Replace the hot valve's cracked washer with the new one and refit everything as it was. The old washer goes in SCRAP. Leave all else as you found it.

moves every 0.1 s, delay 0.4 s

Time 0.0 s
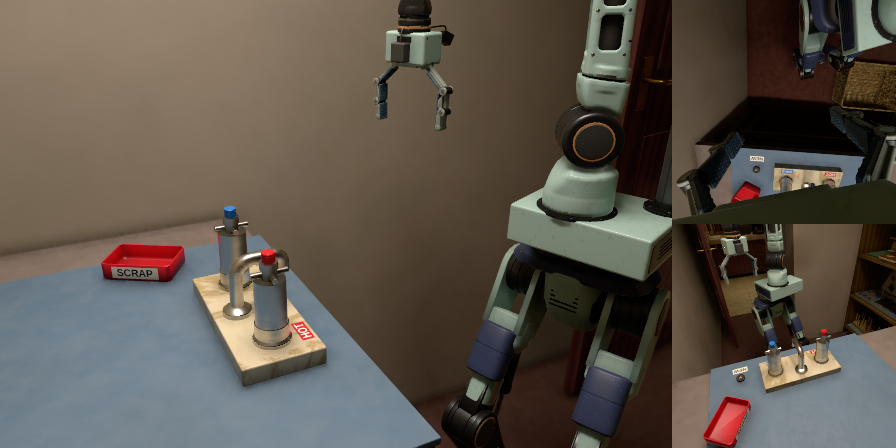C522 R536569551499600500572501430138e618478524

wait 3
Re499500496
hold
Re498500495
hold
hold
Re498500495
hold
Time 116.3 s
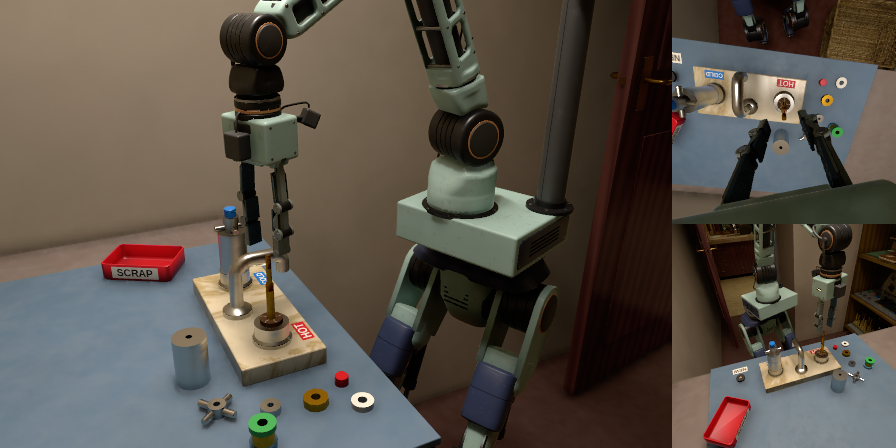C522 R472588452500600500574500433050e530486509

R501545500
R501547500
R500544501
R500533500
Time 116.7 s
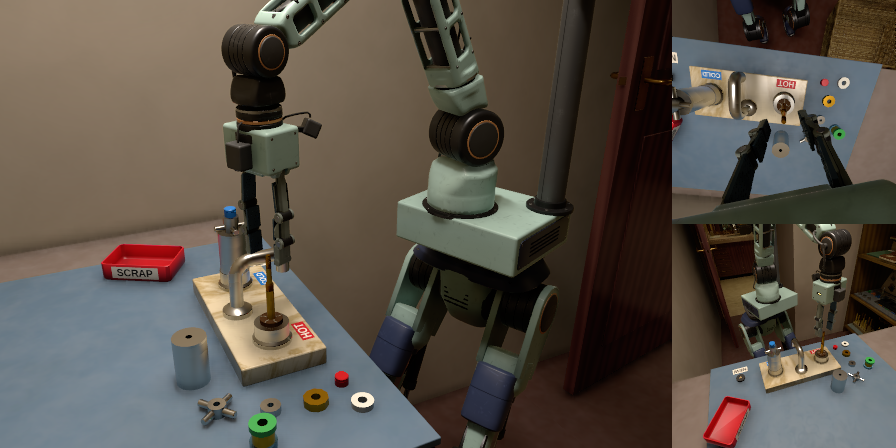C522 R472593452500600500574500433050e528487509

R500522500
R500510500
hold
R500500500
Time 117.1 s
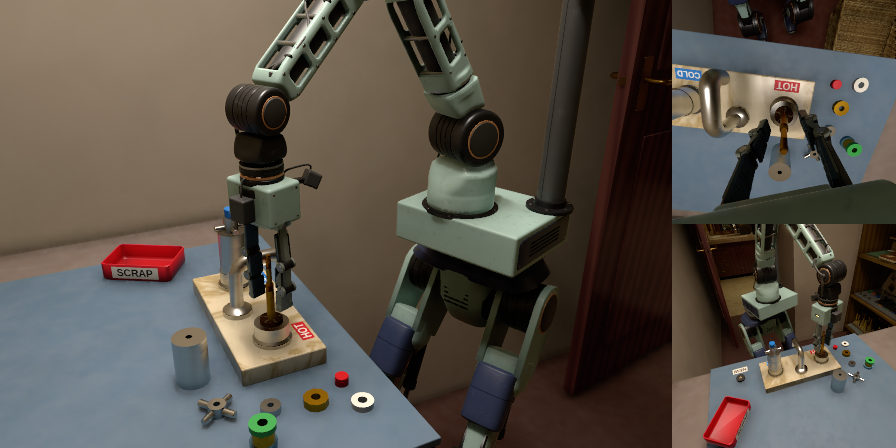C522 R472613452500600500574500433050e520491504

R500500500500500500491
hold
hold
hold
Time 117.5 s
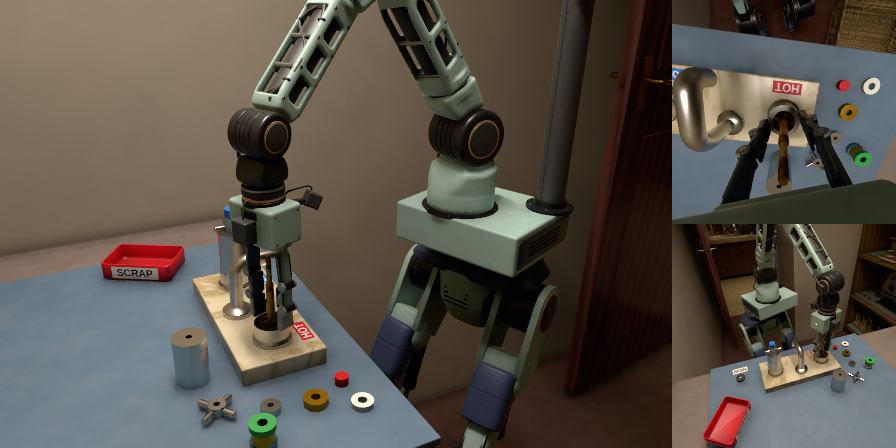C522 R472619452500600500574500433050e518493502

R500500500500500500460
R500500500500500500460
R500500500500500500464
hold
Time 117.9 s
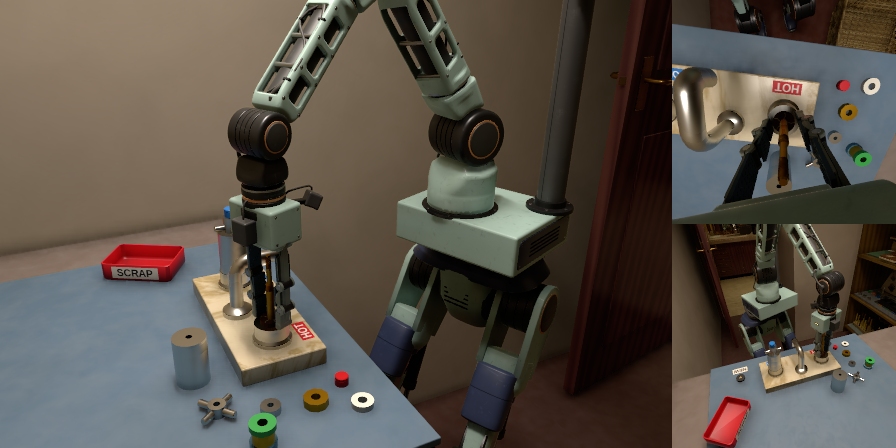C522 R473619452500600500574500433041e518493502

hold
hold
hold
hold
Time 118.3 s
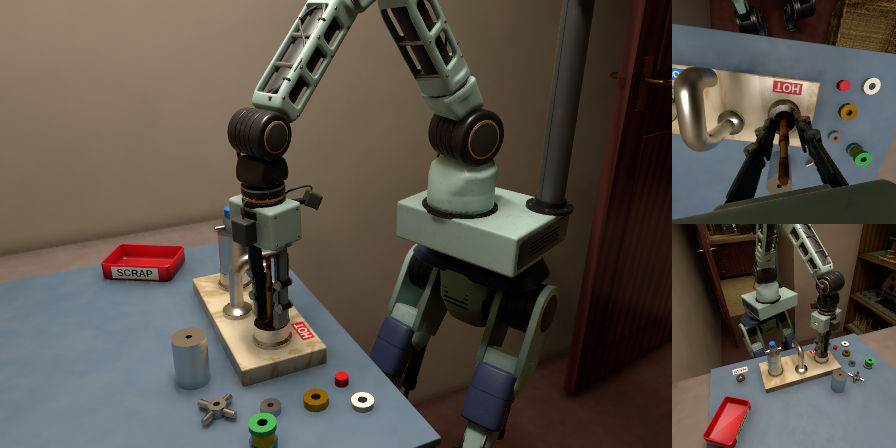C522 R472619452500600500574500433033e518493502

R500496500
R500489500
R500476500
R500462500
